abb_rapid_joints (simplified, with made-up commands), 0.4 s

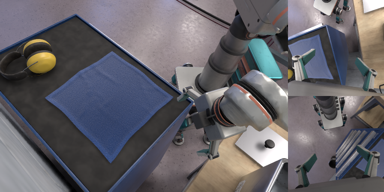R joints 118 10 -83 108 -97 113 -118, 342 12 1183, 0 0 -100, 0 100 0, 144. L joints 49 96 -38 107 147 -110 68, 405 532 1078, 9 -28 -96, -29 91 -30, 144. Torso joints 328. Camera 600 776 1596, -11 -54 -83, -99 5 10
T_ROB_R: MoveAbsJ [117.9,10.4,-83.3,107.5,-97.2,112.6,-117.5], v10, fine, tool0;
T_ROB_R: g_MoveTo 143.9;
T_ROB_L: MoveAbsJ [48.7,95.8,-38.3,106.9,146.8,-109.5,67.5], v10, fine, tool0;
T_ROB_L: g_MoveTo 144.0;
Set_torso [327.6];

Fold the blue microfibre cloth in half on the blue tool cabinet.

T_ROB_R: MoveAbsJ [117.9,10.4,-83.3,107.5,-97.2,112.7,-117.6], v10, fine, tool0;
T_ROB_L: MoveAbsJ [57.2,86.1,-44.2,102.0,146.8,-117.4,70.7], v100, fine, tool0;
